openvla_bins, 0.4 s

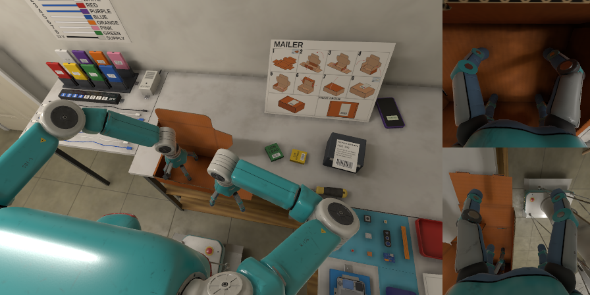R 30 149 822, 11 47 87, -83 53 -18, 126, tips 0 -72 124, 73 0 123, 0 72 123, -73 0 123. L -157 77 988, 13 47 87, -86 50 -14, 109, tips 0 61 123, 62 0 123, 0 -61 123, -62 0 123. Base. Camera 1653, -13 -47 -87

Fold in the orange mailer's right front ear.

128 191 123 129 130 135 255 128 128 128 128 128 128 128 128 128 128 128 128 128 128 128 128 128 128 223 128 128 128 128 128 128 128 128 128 128 128 128 128 128 128
